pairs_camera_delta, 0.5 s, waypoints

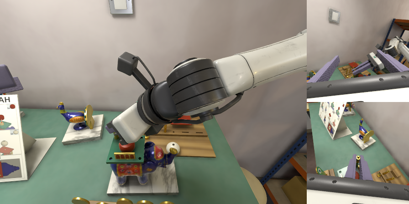R -107 65 354, -63 32 71, 54 -48 69, 11. L -216 -29 192, 71 -34 62, 67 5 -74, 128. Base. Camera 463, 0 -83 -56

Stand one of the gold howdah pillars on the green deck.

R: position x=+1 y=+3 z=+2 rotation rx=-0.4 ry=+0.0 rz=+0.0 grip=+11 | L: position x=+0 y=+0 z=+0 | base forward=+0 left=+0 turn_left=+0.0
